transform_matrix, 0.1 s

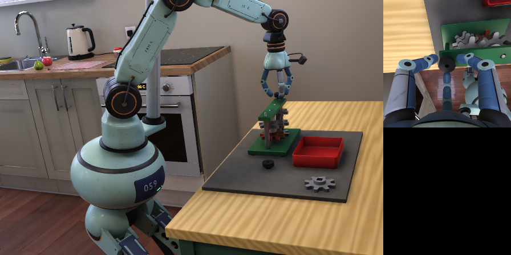R 325 398 170, 0 1 -100, -37 -93 0, 43, tips 0 -29 147, 26 15 147, -26 15 146. Base. Camera 1054 -973 587, -61 73 -31, 79 60 -12
matrix: 0.927 -0.374 -0.002 0.325 -0.374 -0.927 0.006 0.398 -0.004 -0.005 -1.000 0.170; gripper: 0.043; thumb: 0.000 -0.029 0.147; index: 0.026 0.015 0.147; middle: -0.026 0.015 0.146
base: 0.000 0.000 0.000

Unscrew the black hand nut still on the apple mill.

matrix: 0.924 -0.383 -0.002 0.324 -0.383 -0.924 0.006 0.398 -0.004 -0.005 -1.000 0.170; gripper: 0.034; thumb: 0.000 -0.023 0.147; index: 0.022 0.012 0.147; middle: -0.023 0.013 0.146
